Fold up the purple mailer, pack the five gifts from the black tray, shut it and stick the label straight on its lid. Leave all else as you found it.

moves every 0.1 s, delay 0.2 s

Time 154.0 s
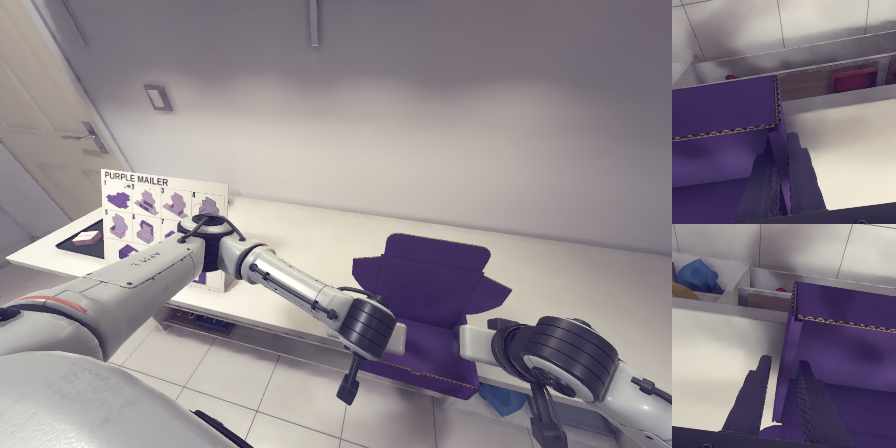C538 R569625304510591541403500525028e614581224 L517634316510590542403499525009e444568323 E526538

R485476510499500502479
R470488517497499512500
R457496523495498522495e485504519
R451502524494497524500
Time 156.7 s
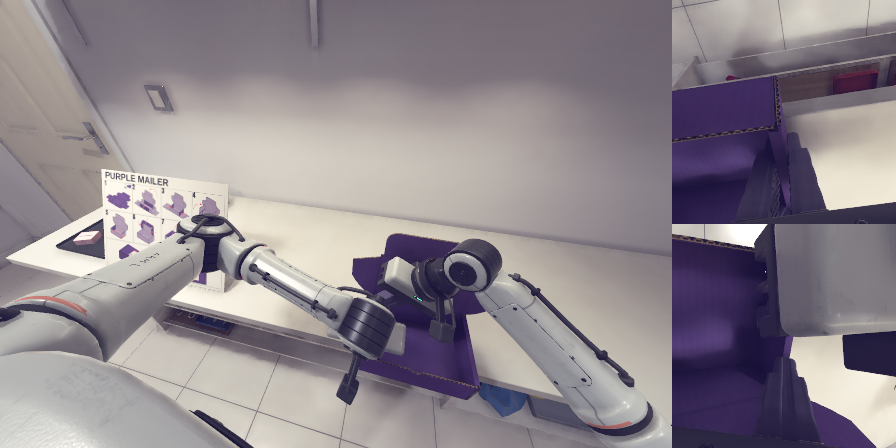C538 R520620325458586528415452522000e590587248 L517635316510590541403500525009e444568323 E526538

R547480482500501498514e533489481 L500501500
R554484476501505490507
R554485472502509480510
R553486471502511476500
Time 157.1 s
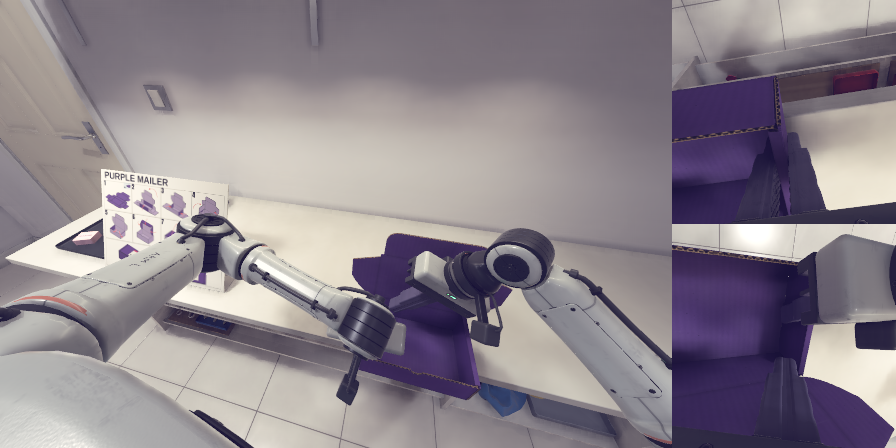C538 R534612319462588530414455523000e597584244 L517635316510591541403500524009e444568323 E526538

R553484472502511476516e525474491 L498501501500501500500
R549476471502509480500e531456491 L491499506500502500500
R543468469501507485510e535443486 L483496513500503501500
R540464468500506488500e531438481 L478495519500503500500
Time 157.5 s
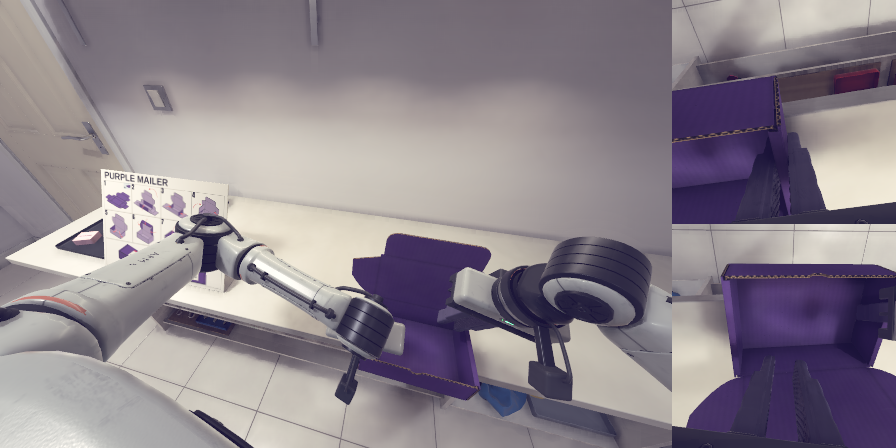C538 R557604306498593537408484536020e609575238 L517635316511591541403500526009e443568323 E526538

R537466470500505490500e524442477 L475495523500504500500
R522479481500503494500e513465484 L471495525500505500500
R507494493e502488496 L468496526500505500500
L467498528500505500500
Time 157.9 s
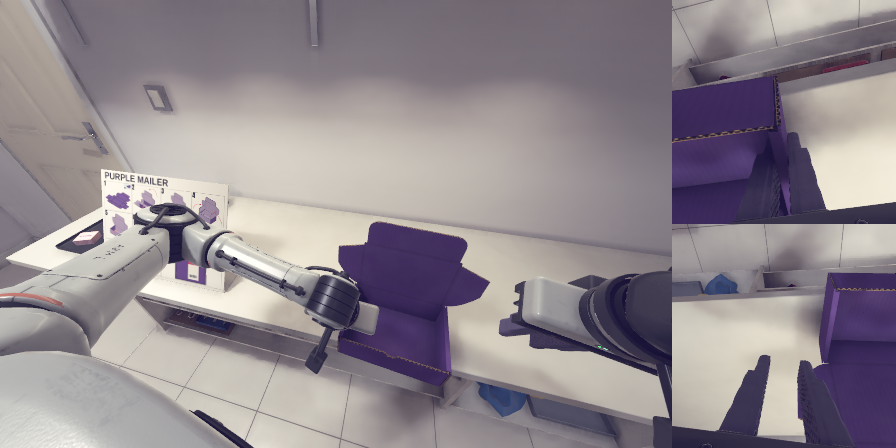C538 R574590294517590539410498543030e623550230 L506633325513591540405499532009e430563323 E526538

L465499529500505500500
R501500500 L464500530500505499500
L464500530500505499500
L465500530501505500500
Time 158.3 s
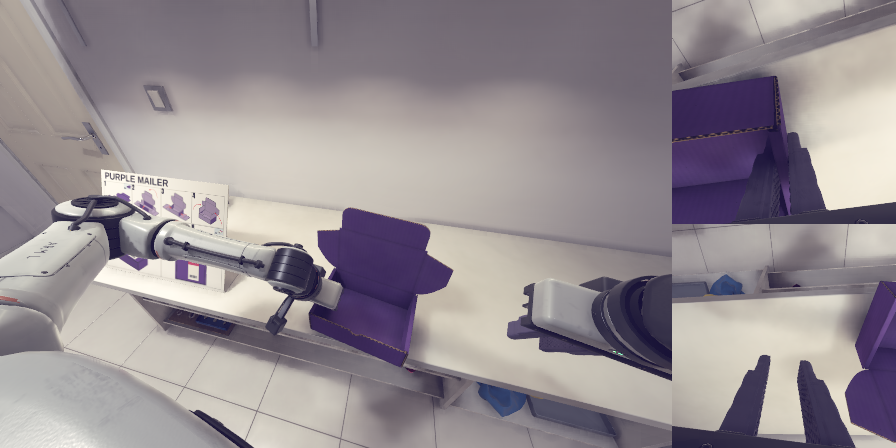C538 R574590293518591538410499544030e624547228 L491632338516591538408500539009e409556317 E526538

L466499530501505500500
L467499528500505500500
L468500526500505500500
L470500525500505500500
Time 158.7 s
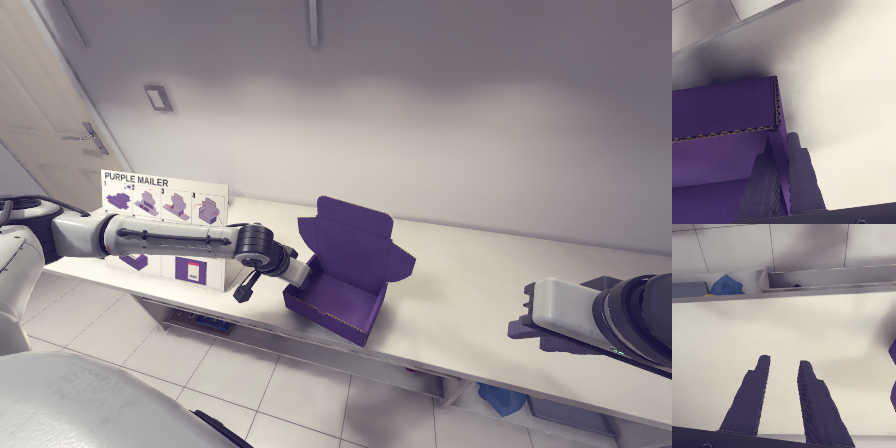C538 R574589293518591538410499544030e624547228 L475632351520591537412500547009e393551308 E526538

L473500523500504500500
L477500519501503500500
L482500515501503500500
L490504509
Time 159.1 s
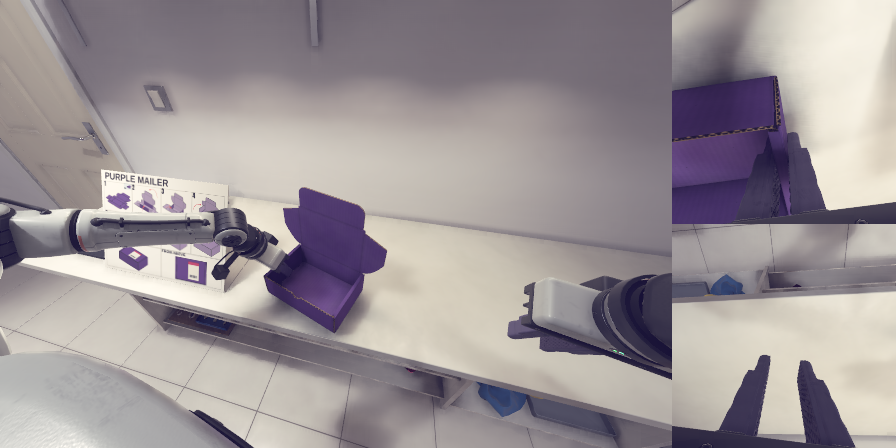C538 R574589293518591538410499544030e624547228 L462632361522591536415500553009e386548301 E526538

L497508503
L500508500
L500504500
hold
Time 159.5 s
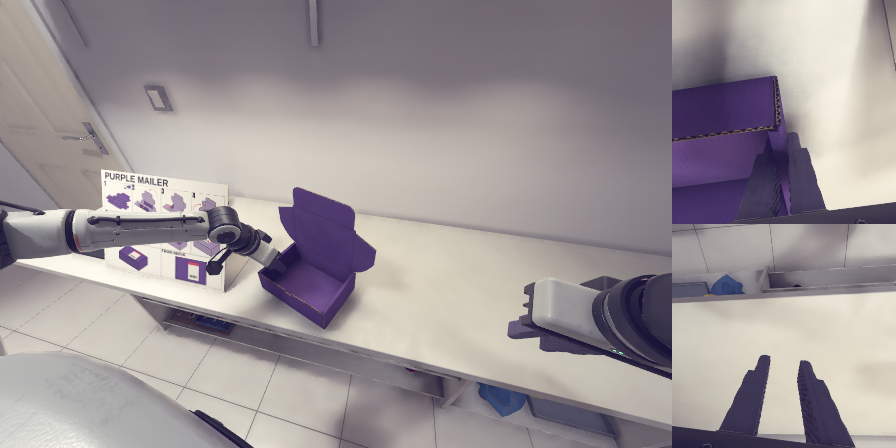C538 R574589293518591538410499544030e624547228 L459634365523591536417500555009e385547300 E526538

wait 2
L499501500500501501500
R499499499
hold
L500500499
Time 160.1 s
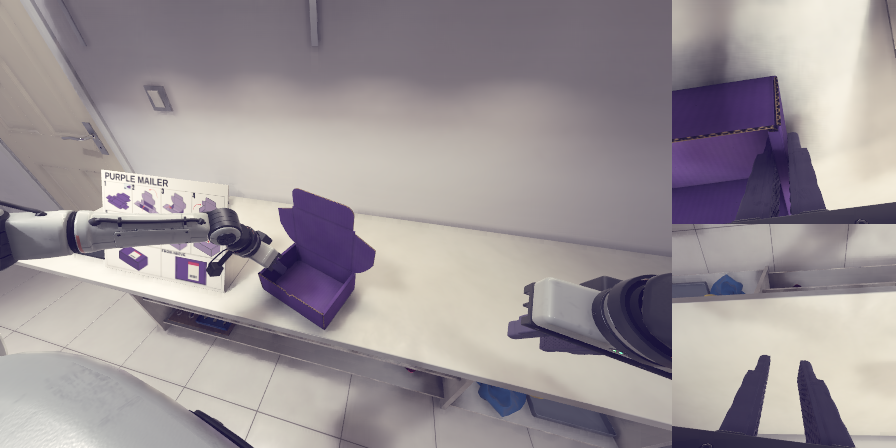C538 R574589293518591538410499544030e624547228 L459635365523590536417500555009e385548300 E526538

hold
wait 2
L500501500500500500515
hold
hold
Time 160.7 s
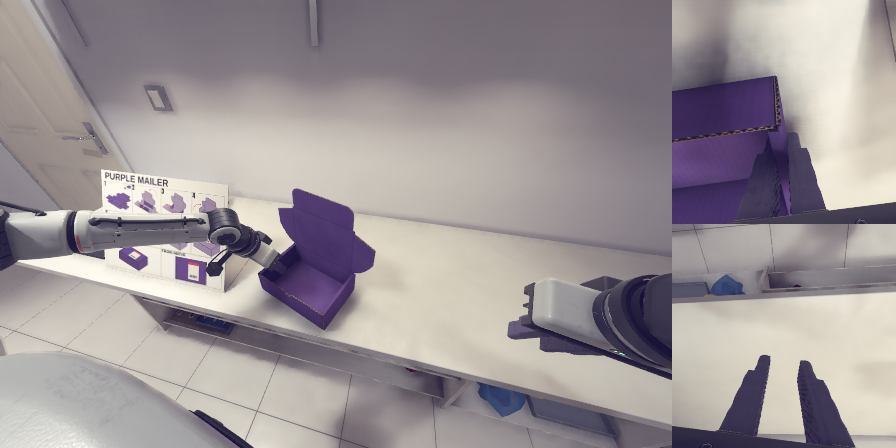C538 R574589293518591538410499544030e624547229 L459635364523591536417500555009e385548300 E526538

L500500501
L499489499
L497470495
L496456493500500500504
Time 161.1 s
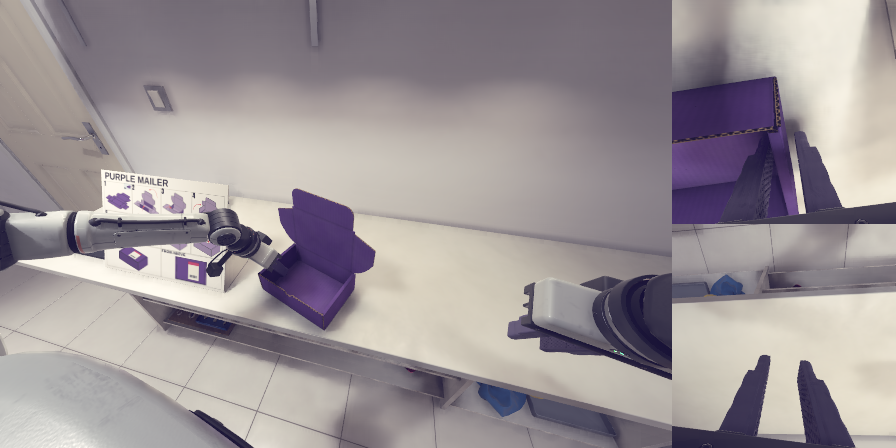C538 R574589293518591538410499544030e624547229 L458635364523591535417500555024e385548300 E526538

L497449495
L498449492498499501514
R500500500 L498452484495498502500
L499465470490496504506
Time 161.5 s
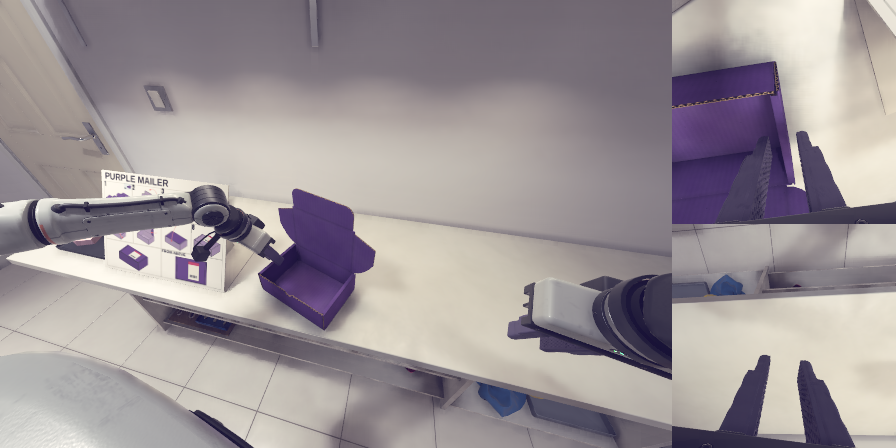C538 R574589293518591538410499544030e624547229 L457618362523590536417499555028e381543295 E526538

L503486451483492507500
Re501500500 L506499440479489510506e515497520
L506503437478488511500
L505503436477488511506
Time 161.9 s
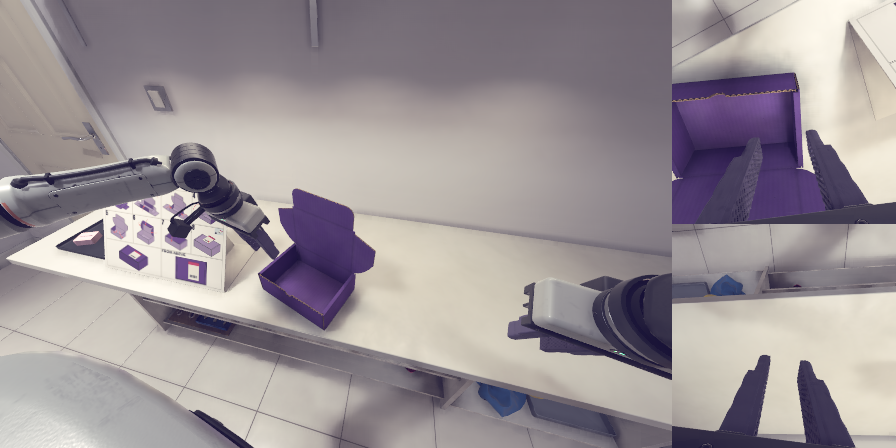C538 R574589293518591538410499544030e624547229 L457603349515596523413502549048e381541296 E526538

L505503435476488511500
L504502450482490509500
L502501477491495504500
L501501494
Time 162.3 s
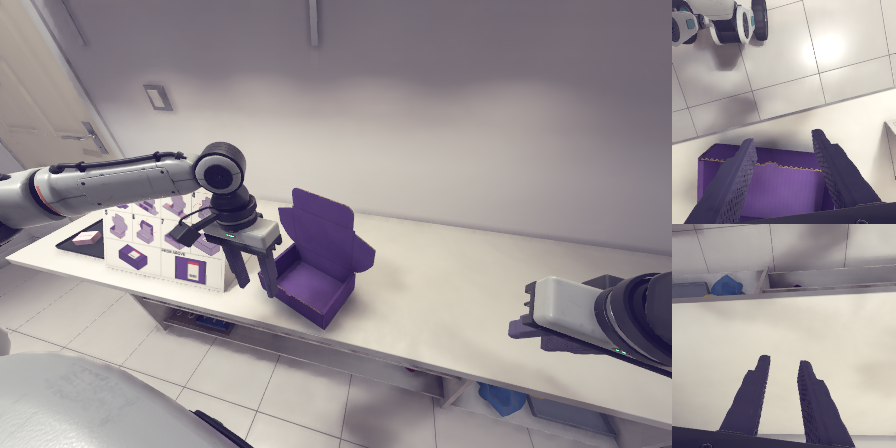C538 R574589293518591538410499544030e624547229 L460603321498600491405501532060e389540305 E526538

hold
hold
hold
hold
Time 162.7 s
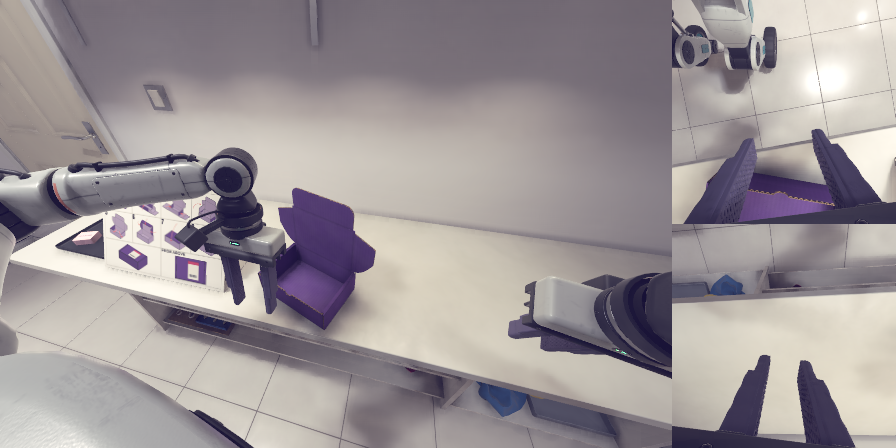C538 R574589293518591538410499544030e624547229 L460604315495599484404500527060e391541306 E526538

B500500503
B499500509
B499500515
B499500521
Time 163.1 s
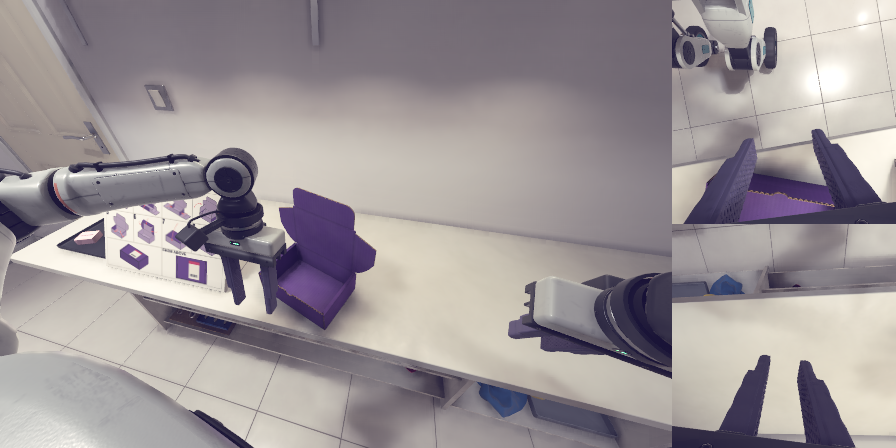C538 R574589293518591538410499544030e624547228 L460604315495599483404500527060e391541307 E526538

L499500500 B498500528
B498500534
B498500539
R499500501 B498500544
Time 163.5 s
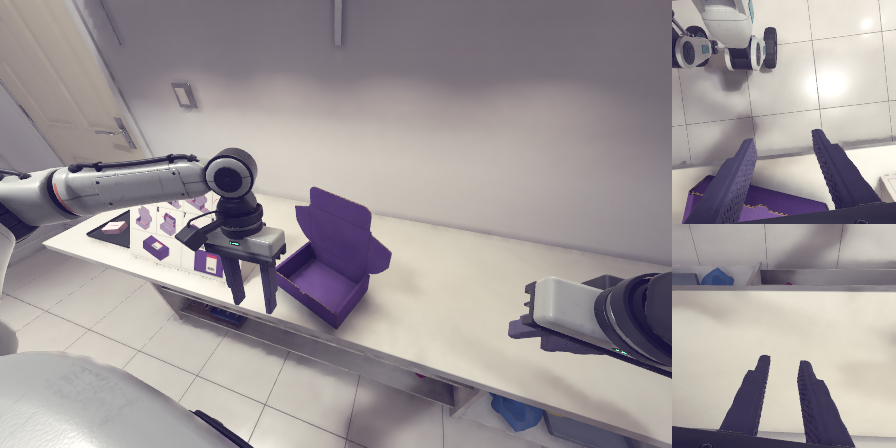C538 R574589293518591538410499544030e624547227 L460604315495599483404500527060e392541308 E526538

B497500549
B497500554
L499500499 B497500559
B496500563
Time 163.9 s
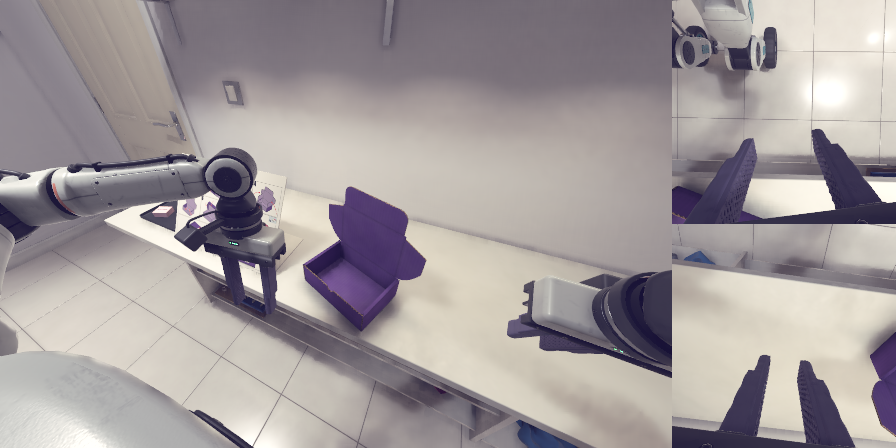C538 R574589293518591538410499544030e624547226 L460604315495599484404500527060e393541308 E526538

B496499567
B496499570
B496500573
B496500576
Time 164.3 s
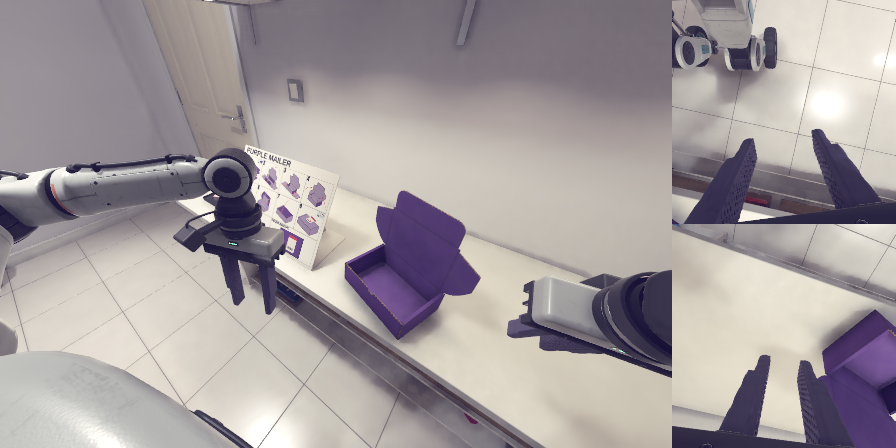C538 R574589293518591538410499544030e624547226 L460604315495599484404500527060e393541309 E526538

B496500579
B496500580
B495500581
B495499582
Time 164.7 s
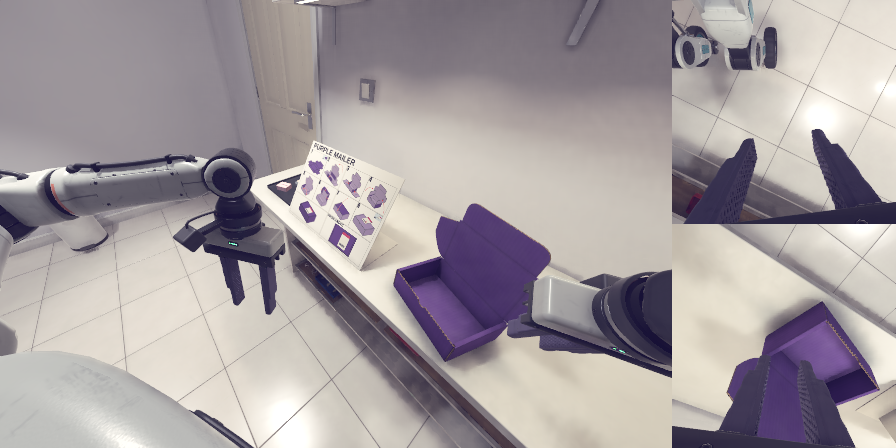C538 R574589293518591538410499544030e624547225 L460604315495599484404500527060e393541309 E526538

B495499583
R500500500 B496500582
B496500581
B496500581
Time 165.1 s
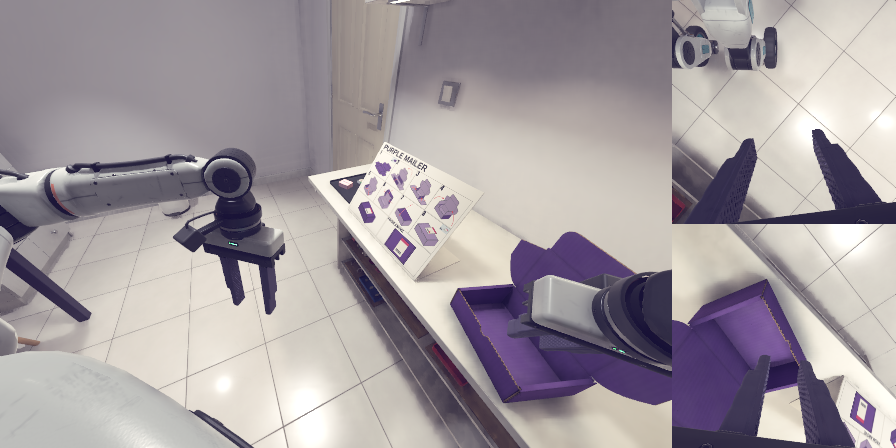C538 R574589293518591538410499544030e624547225 L460604315495599484404500527060e393541310 E526538

B495499579
B495499577
B496500575
B496500572
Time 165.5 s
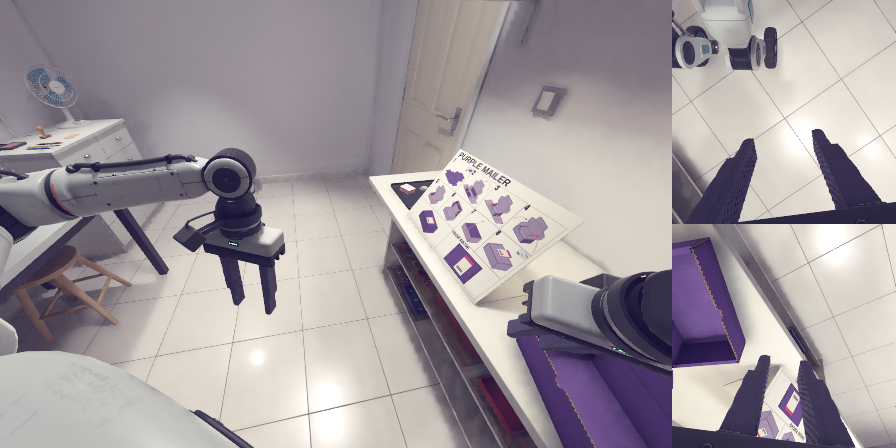C538 R574589293518591538410499544030e624547225 L460604314495599484404500527060e393541309 E526538

B496500568
B497500564
B497500561
B497500557
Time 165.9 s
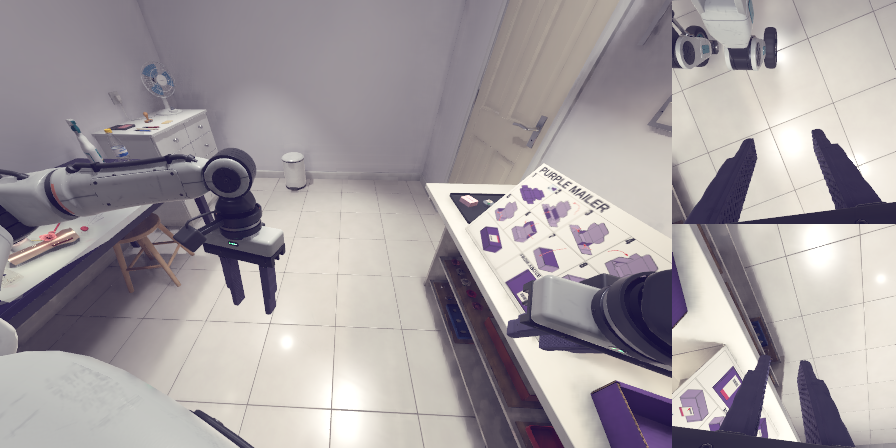C538 R574589293518591538410499544030e624547226 L460604315495599484404500527060e393541309 E526538

B497500552
B497500546
B498500541
R501500499 B498500535
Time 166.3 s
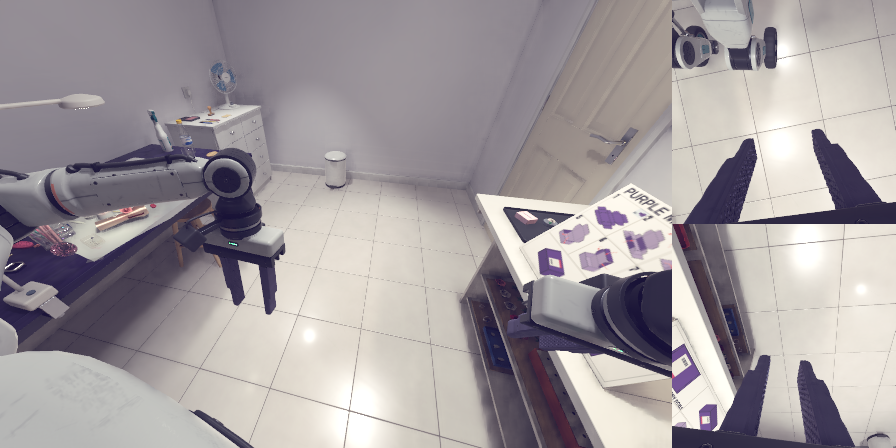C538 R574589293518591538410499544030e624547227 L460604315495599484404500527060e392541308 E526538

L501500501 B498500530
B498500524
B499499518
B500500512
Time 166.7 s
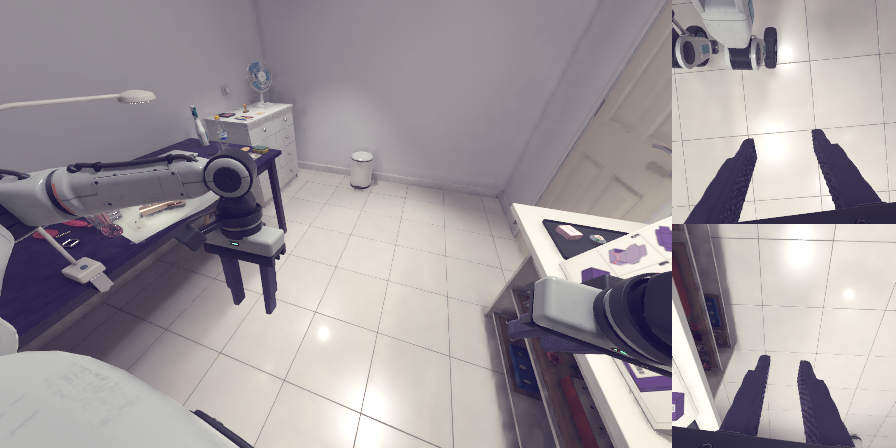C538 R574589293518591538410499544030e624547228 L460604315495599484404500527060e391541307 E526538

R501500500 L501500500
B503500500
B510500497
B520500494
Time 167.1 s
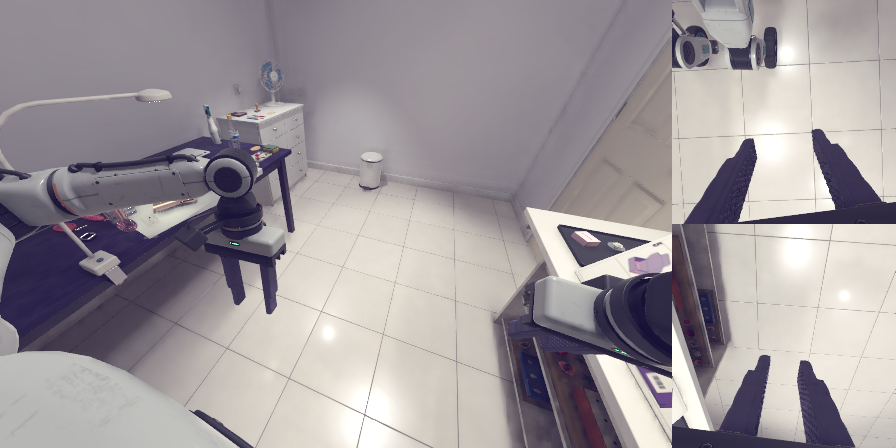C538 R574589293518591538410499544030e624547229 L460604315495599484404500527060e391541306 E526538

B529500492
B537499490
B545499488
B552499485
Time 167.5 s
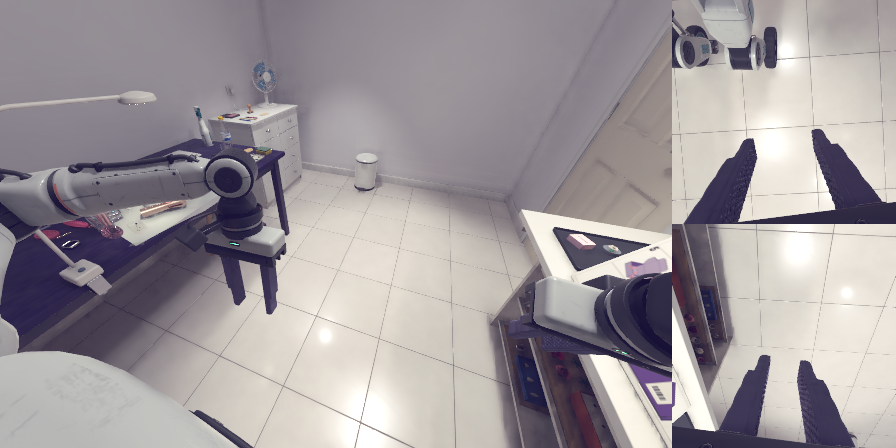C538 R574589293518591538410499544030e623547227 L460604315495599484404500527060e390541304 E526538

B557499484
B561499483
B564499482
B566499481
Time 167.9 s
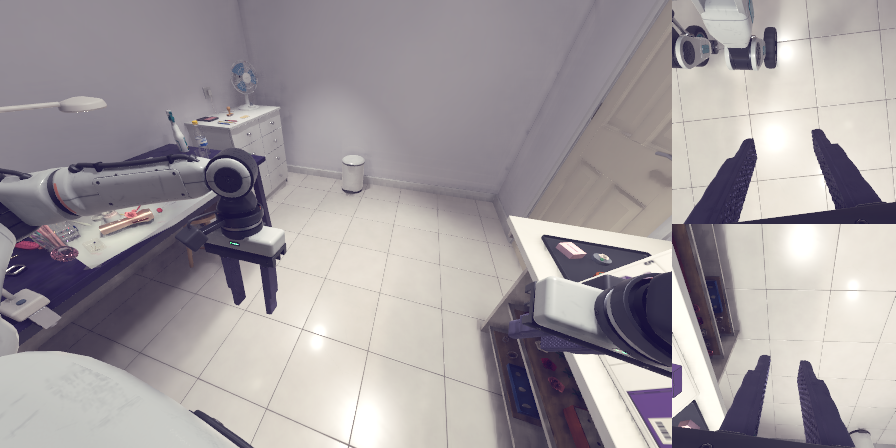C538 R574589293518591538410499544030e622547226 L460604315495599484404500527060e389541303 E526538

B567499481
B567499481
B564499482
B561499483
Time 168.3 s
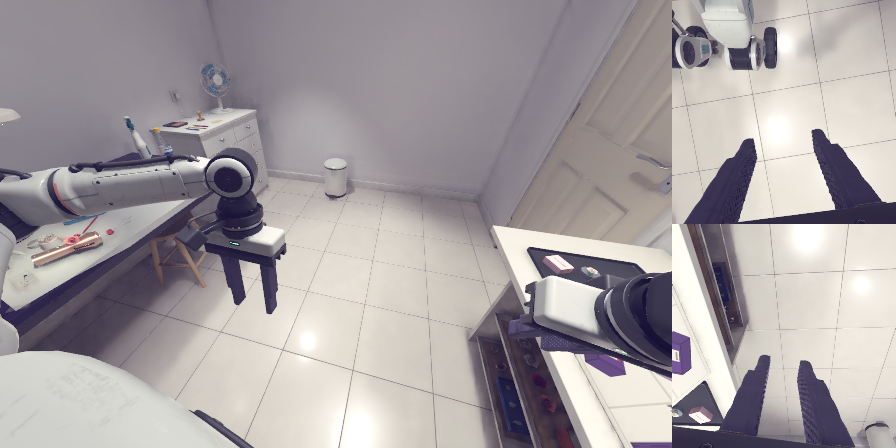C538 R574589293518591538410499544030e622547226 L460604315495599483404500527060e388541302 E526538

B556499484
B550499486
B544500488
B536500490
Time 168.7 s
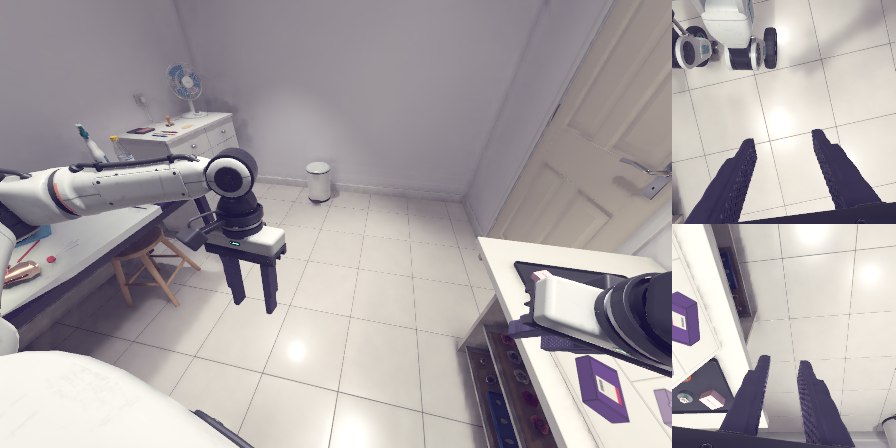C538 R574589293518591538410499544030e622547226 L460604315495598483404500527060e389541303 E526538

B528500492
B519500494
B510500497
hold
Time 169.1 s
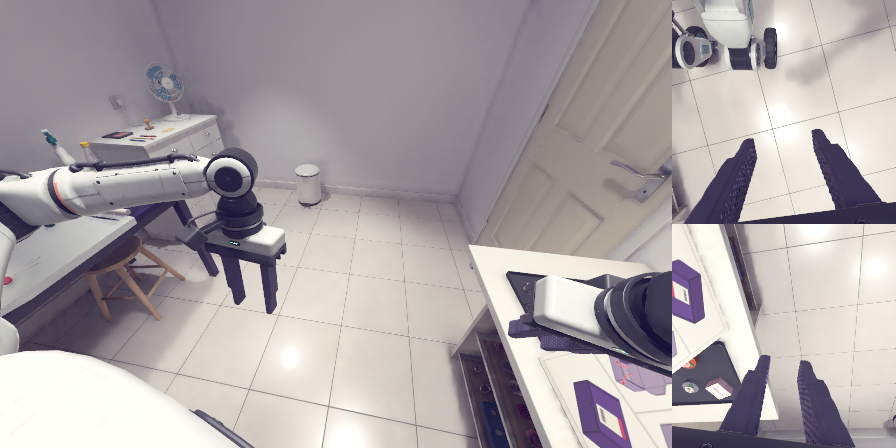C538 R574589293518591538410499544030e623547228 L460604315495598483404500527060e390541305 E526538

hold
hold
hold
hold
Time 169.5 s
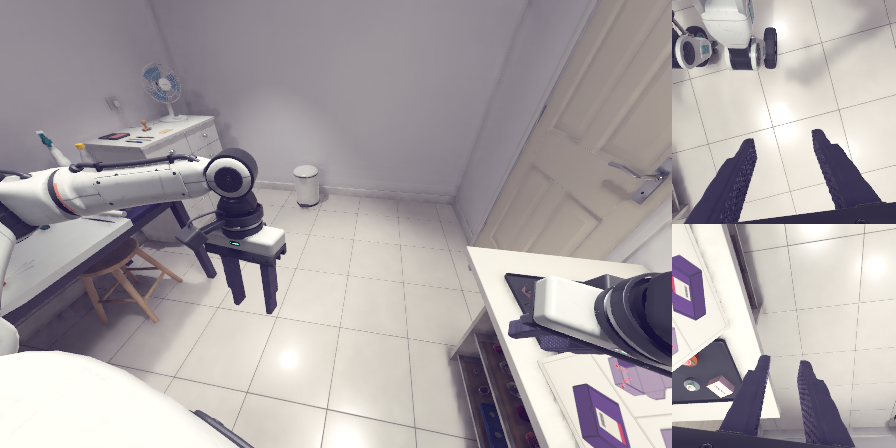C538 R574589293518591538410499544030e624547229 L460604315495599483404500527060e391541307 E526538

B500500499
B500500494
B500500487
B500500481
